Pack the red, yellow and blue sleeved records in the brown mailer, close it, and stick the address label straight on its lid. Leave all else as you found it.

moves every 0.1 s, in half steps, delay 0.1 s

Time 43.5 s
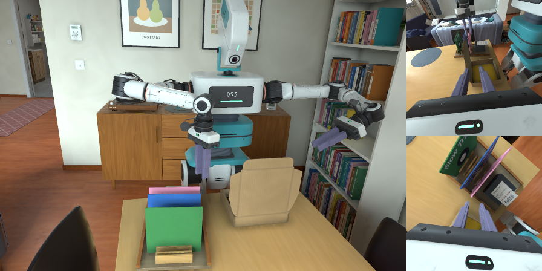C520 R503627483500600499448501585031e433552510 L618606514415550483480500598030e669566600

R452498450502534500500
R449498453502536500496
R447500456504536501500
R446500460504534501500
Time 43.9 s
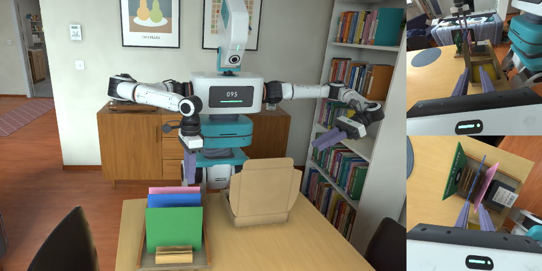C520 R494626474500600501470499595027e430554512 L618606514415550483480500598030e669566600

R448502467503530503500e487498509
R455502473501526502500
R475500484500516502500
R493500496
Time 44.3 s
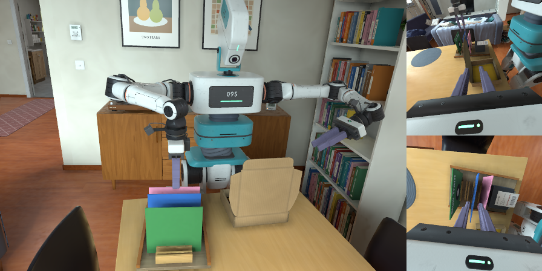C520 R483626467500600504491496600027e427554514 L617606514415550483480500598030e669565600

R500500500500500500500
hold
hold
R502520500
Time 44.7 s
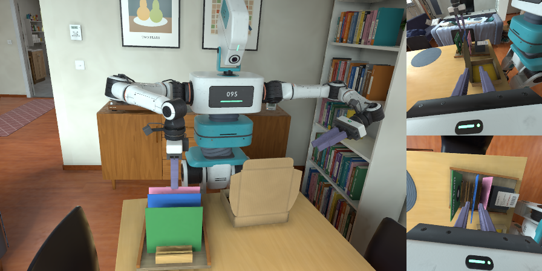C520 R483626467500600504492496600027e427554514 L618606514415550483480500598030e669565600

R501542502
R501554502
R500552502
R500544502
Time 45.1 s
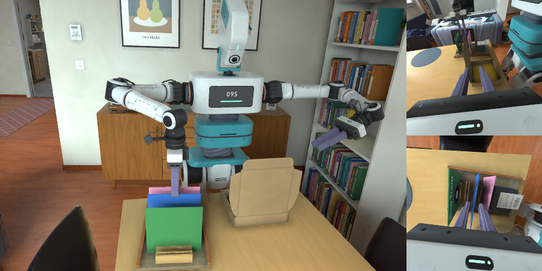C520 R483637467500600504492496600027e427558513 L617606514415550483480500598030e669565600

R500532502
R500518500
hold
hold
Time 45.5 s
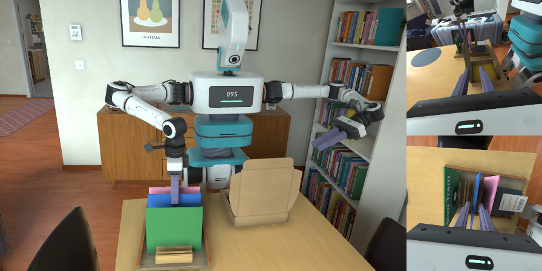C520 R483641468500600504492496600027e427560513 L617606514415550483480500598030e669565600

R500500500500500500473
hold
hold
hold
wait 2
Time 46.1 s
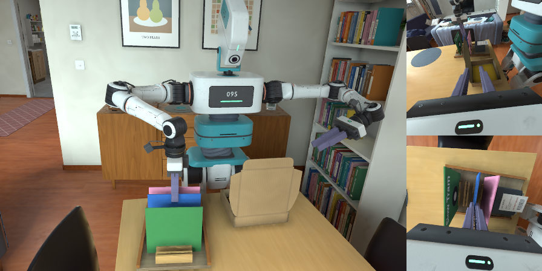C520 R483641468500600504492496600003e427560513 L618606514415550483480500598030e669565600

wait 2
R502484500
R502464500
R500440500
R500422500e498464510
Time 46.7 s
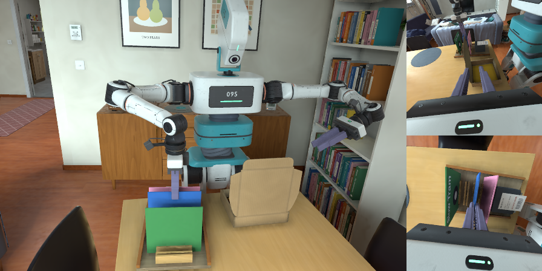C520 R483638468500600504492496600003e427559513 L617606514415550483480500598030e669565600

R500408500
R500400500
R500398500
R500400500
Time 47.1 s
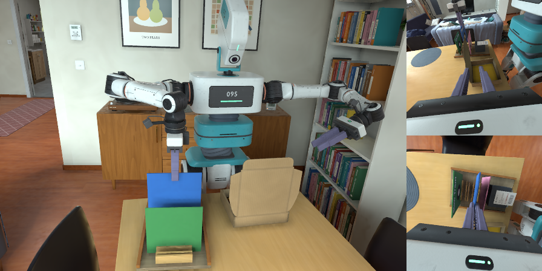C520 R483615468500600504492496600003e427550515 L618606514415550483480500598030e669565600

R503404505500498500500
R509410513500494498500
R524430530499488496500e506470510
R538450548500482492500e497478514
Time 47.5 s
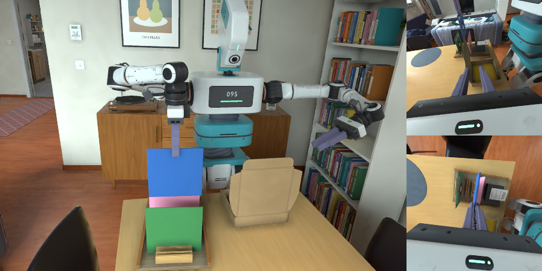C520 R484597469501600504490496599003e429544516 L618606514415550483480500598030e669565600

R544468564501476488500e489490514
R547480571502472484500
R543488568502472484500
R539494563500472482500
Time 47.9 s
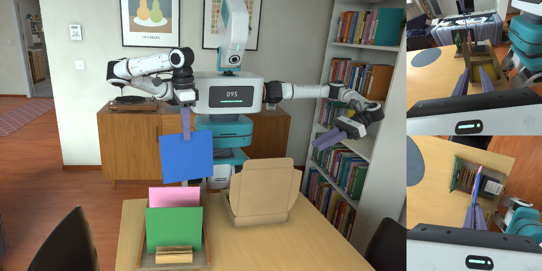C520 R494589482509600504472499596003e427541519 L618606514415550483480500598030e669565600

R534502557500474482500
R529506552500474482500
R524510547498474481500
R521516542496474481500
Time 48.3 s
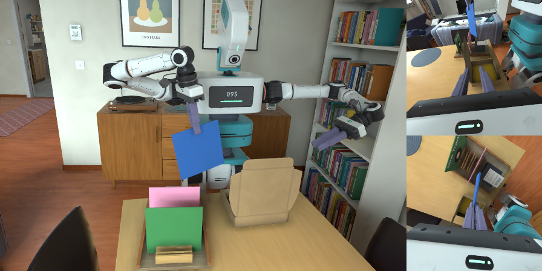C520 R501588495521598506453504588003e422545522 L617606514415550483480500598030e669566600

R518522537496474481500
R514528534496474481500
R513534530495476478500
R514538528493476478500
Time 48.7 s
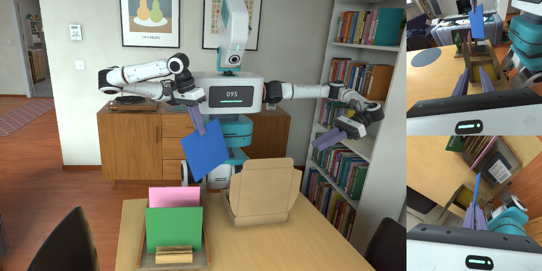C520 R505593503533594508438515577003e416551525 L618606514415550483480500598030e669566600

R513540524491476477500
R512540517491478479500e472528530
R513542513491480479500
R518546512491480479500
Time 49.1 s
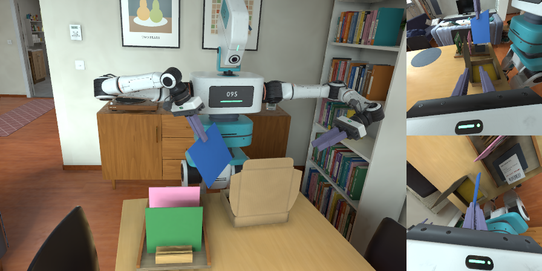C520 R508602509547588510429531563003e409559532 L617606514415550483480500598030e669565600

R520550511488480481500
R522550509486480480500
R529550509487478478500
R535552508485478478500
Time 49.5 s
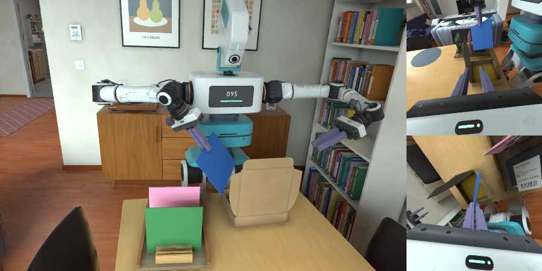C520 R513613511559580510427548548003e405565537 L618606514415550483480500598030e669565600

R539552507484480480500
R543550508482480479500
R547550509482480479500
R552548508482480481500
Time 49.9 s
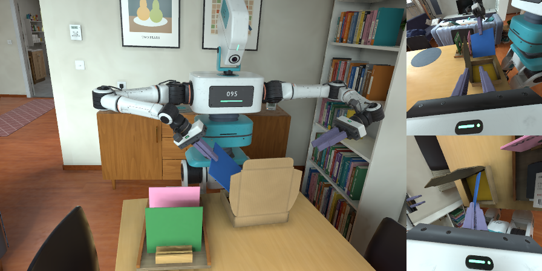C520 R523626513571570512430566527003e407572534 L618606514415550483480500598030e669565600

R560548508482480481500e526522459
R566546509480480481500e536524453
R569544510479480483500
R571542513481482483500
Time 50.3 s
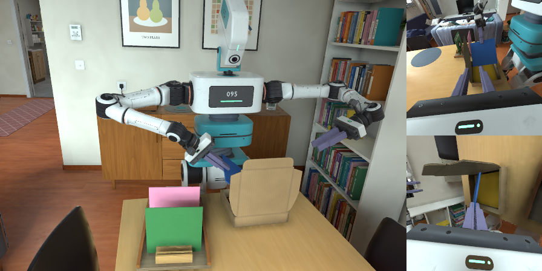C520 R535635515578562514437577508003e412576526 L618606514415550483480500598030e669565600

R563536511483486486500
R550526508486488489500
R526512504
R508502502498498500500
